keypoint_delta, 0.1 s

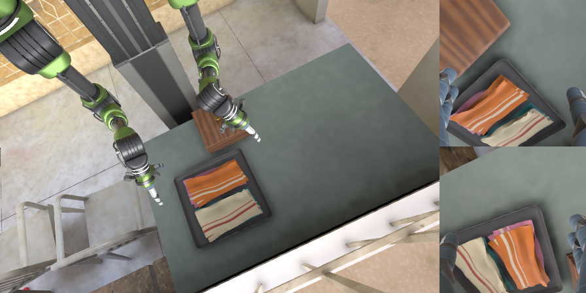R -429 912 248, 1 100 0, -12 0 99, 126, tips 0 -75 146, 12 74 147, -12 74 147. L -104 890 426, 0 100 0, 91 0 -42, 126, tips 0 75 145, 12 -74 147, -12 -74 147. Base. Camera 1081, -19 90 38, 98 20 0

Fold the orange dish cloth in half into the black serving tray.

R480490510492502505501500497t500500500i500499500m500500500 L500500500t500500500i500500500m500500500 B500500500
